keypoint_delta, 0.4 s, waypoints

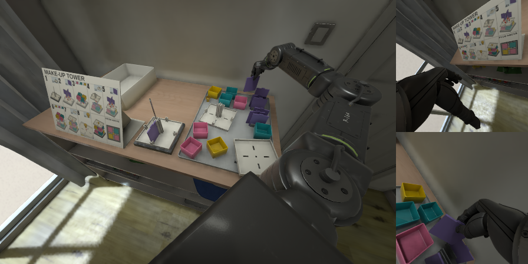R 305 350 694, -2 99 16, -10 -16 98, 0, tips 12 35 104, 20 44 106, 6 46 105, -8 34 50, -18 33 45. L -486 279 115, 0 100 0, 61 0 -79, 81, tips 13 10 103, 18 -89 104, 3 -90 105, -11 -90 102, -24 -88 86. Base. Head -38 49. Camera 527, 0 76 66, 100 0 0

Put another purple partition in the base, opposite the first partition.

R394484473493501499482500497t508542468i493476486m497478485r500501498l500501498 L500500499500500501500500501 B500500500 E500500
